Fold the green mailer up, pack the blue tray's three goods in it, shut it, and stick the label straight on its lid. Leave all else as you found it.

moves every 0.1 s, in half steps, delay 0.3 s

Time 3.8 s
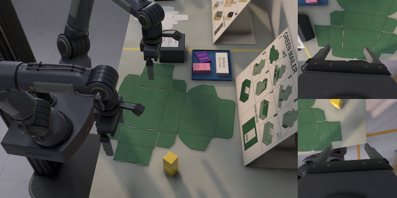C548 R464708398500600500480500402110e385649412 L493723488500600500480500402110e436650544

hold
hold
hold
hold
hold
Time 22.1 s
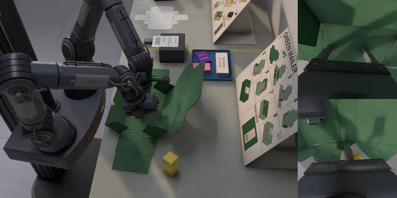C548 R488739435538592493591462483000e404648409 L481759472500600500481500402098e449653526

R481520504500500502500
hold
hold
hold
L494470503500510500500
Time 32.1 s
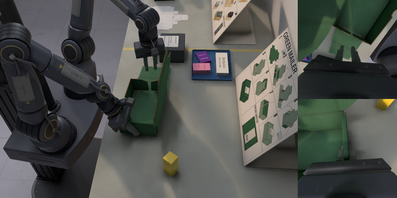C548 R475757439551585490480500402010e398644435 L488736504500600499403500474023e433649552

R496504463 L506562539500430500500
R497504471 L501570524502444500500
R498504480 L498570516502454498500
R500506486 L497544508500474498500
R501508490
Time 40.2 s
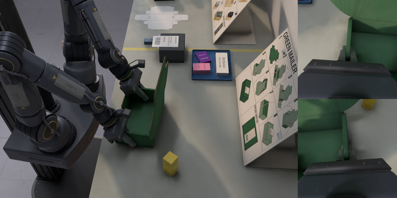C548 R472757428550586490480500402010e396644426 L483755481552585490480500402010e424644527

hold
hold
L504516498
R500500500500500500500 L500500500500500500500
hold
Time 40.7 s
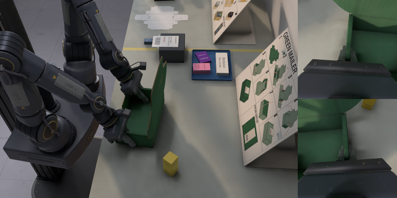C548 R472757428550586490480500402010e397644426 L483757481549586490480500402010e425645525

R502500498
hold
R500500500500500500500 L500500500500500500500
hold
hold
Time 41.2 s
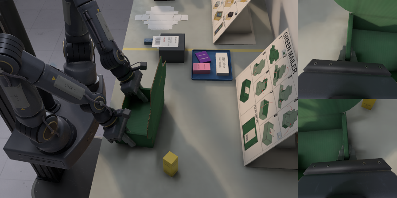C548 R471757428549586490480500402010e396644425 L482757481548587490480500402009e426645526

hold
R498498500500500500500 L498500500500500500500
hold
hold
R500500502
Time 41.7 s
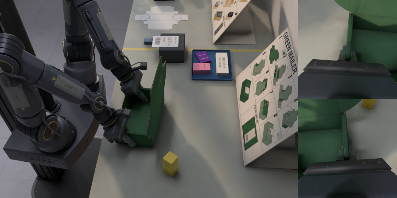C548 R471757428549587490480500402010e396644425 L482757481547588491480500402009e426645526

L500500502
R500500502500500500517 L500500502500500500517
hold
hold
hold
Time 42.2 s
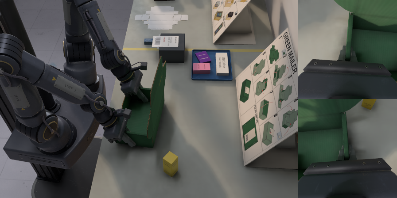C548 R471757428548587490480500402010e396644424 L482757481547588491480500402009e426645527

L498500500
hold
hold
hold
R500460496 L500466500501500506500
R499422492501500508532 L498430502504498515540
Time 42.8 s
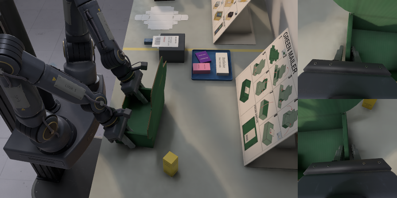C548 R472757428548587490480500402027e396644424 L482757481547588490480500402026e426645527

R491410491504496519500 L493412507504500521500
R483418488506488521500 L494416517503504523500
R483440474513468514500e451536418 L502438549507514523500
R485468454521448508500e453546416 L511464578509522523500
R485478442525438507500e463552419 L522476593511526525500
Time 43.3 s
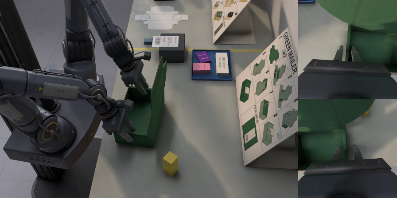C548 R471741427541591493483501402042e386648407 L482742482536593492479500402027e426645540

R483478438524434505500e479554419 L527480598511530525500
R487478438526430501500e501566407 L533480596511532525500
R502478444529428493500e522588394 L551482586511536523500
R524480450530432481500 L570486572510542517500
R557484462533440461500 L592490557507546509500
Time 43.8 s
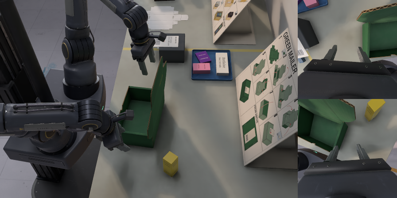C548 R466732413528591531533521408059e375661384 L487733504512599496457501410066e423647552

R581486475536450446500 L606494540504550502500
R593484482539456440500 L616498527502552500500
R596482487541456440500 L625498520500552498500
R589484498539460444500 L629500517500552498500
R575486517532468453500 L625500516500550498500
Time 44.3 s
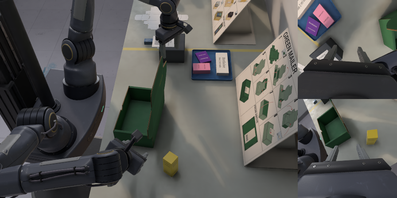C548 R480727402524566571584523451059e386692356 L511730520500600500424500435066e437648543

R551490546517482474500 L619500516500548498500
R532494572 L611502515500546498500
R514496556500500498500 L597518513500542498500
R503498523 L587540512500540498500
R498498502500502500500 L564566507500534496500
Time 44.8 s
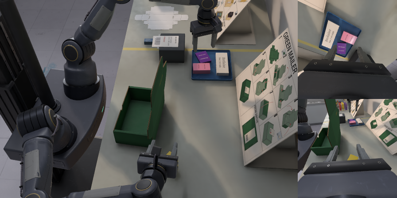C548 R500724407520535592598496480059e411722351 L545730524499600500403499476066e465663534

L544588505500528496500
L524564505500516498500
hold
L500500500
hold
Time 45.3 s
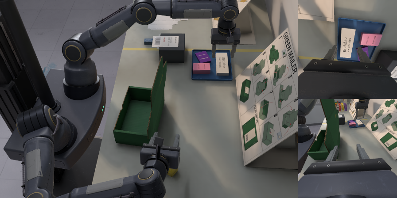C548 R502724412520534592598496480059e413721352 L563746526500600501400500508066e484685532

hold
hold
L498498502
R498498502 L498498504
hold
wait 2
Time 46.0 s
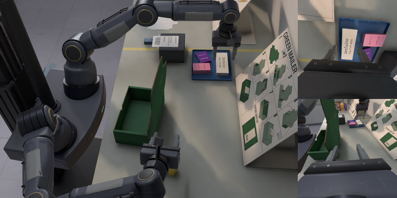C548 R501724412520534592598496480059e413721352 L564748526500600500400500509066e486687532

R489494458500500502500
R477492421499502506500
R458496427485512508500
R441500455467522508500
R423504487449532508500
R413510504437540509500
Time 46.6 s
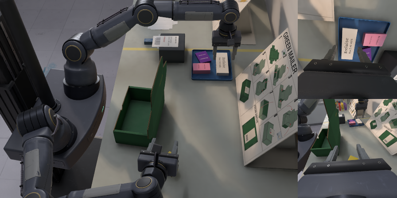C548 R499723403520535591598498479059e411721351 L564748526500600500400500509066e486687532

R406512511433542508500
R406510511433540508500
R406510511432540510500e399392593
R406510509436538511500e427440572
R426506500444532512500e459454558
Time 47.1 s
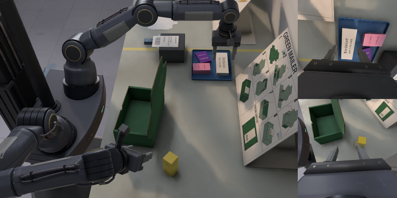C548 R478725398540574555587488452059e378691357 L564747526500600500400500509066e486687532

R453502493454520513500
R497498488478500520500
R542498483505480527500e573426551
R556500482515474524500e582420572
R544498487512480515500e569430580
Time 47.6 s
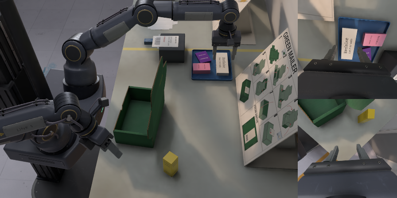C548 R458727399539592493572465440059e361671378 L564748526500600500400500509066e486688532

R525500495511486511500e566434606
R521494490507488509500e580430648
R523488489505490507500e597448658
R527490491506490505500e601476616
R529500493507488507500
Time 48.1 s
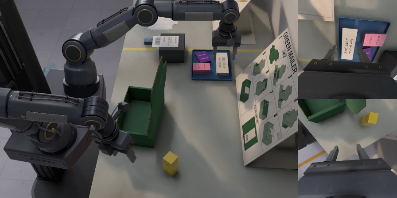C548 R469728395521598506587485452059e380651398 L564747526500600501400500509066e486687532

R538500488511482513500
R548498483514478518500
R554498484516478520500
R554498486524476517500
R555500492535476514500
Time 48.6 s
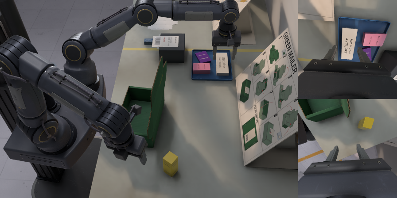C548 R477726392511598514593495462059e407646423 L564747526501600500400501509066e486687532

R545502507551486498500e579560441
R532498522569502480500e534544429
R521490529580510471500e511534423
R516488532582512471500e501532424
R516490540573512474500e494528431
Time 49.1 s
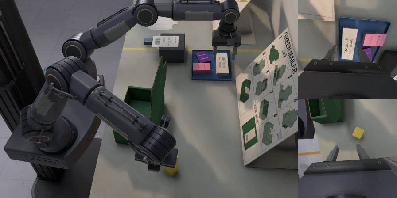C548 R493726390494590543598514485059e436660415 L564748526500600500400500509066e485687532

R519492548563512479500e489522440
R521492567538506486500e491506477
R522496587
R515500566502502500500
R503500527
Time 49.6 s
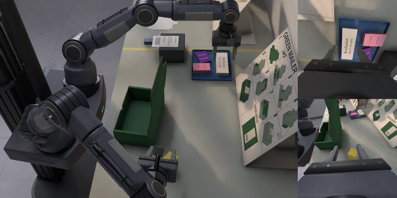C548 R499725400517541590598501481059e436668396 L564748526500600500400500509066e486687532

hold
hold
hold
R498498500
hold
